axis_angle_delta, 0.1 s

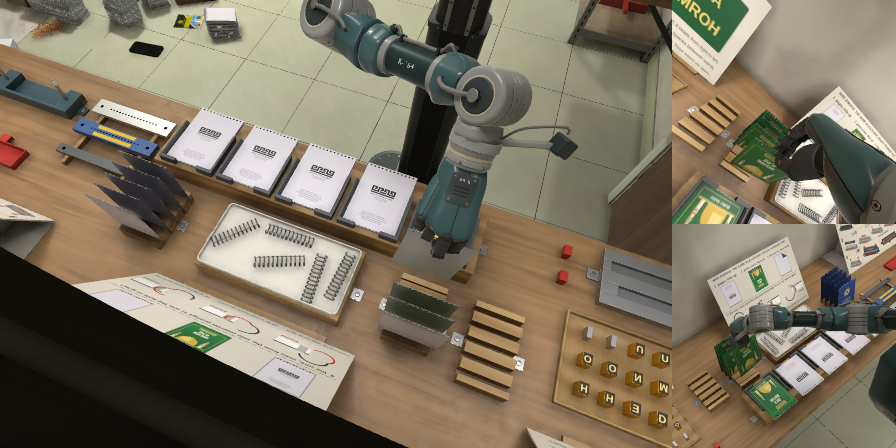R 591 120 229, -3 -7 -100, 100 7 -3, 0, tips 15 41 124, 23 52 125, 7 52 125, -10 41 57, -22 42 51. Base. Camera 935 83 817, -46 -18 -87, -38 93 1

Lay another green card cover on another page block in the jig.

position: -3.1 -0.9 1.6; rotation: -0.67 0.02 0.74 14.8; thumb: 0.1 1.1 -0.4; index: -0.1 -0.5 -0.2; middle: -0.1 -0.5 -0.3; ring: -0.1 0.2 -0.1; little: 0.0 0.0 -0.1
base: 0.0 0.0 0.0
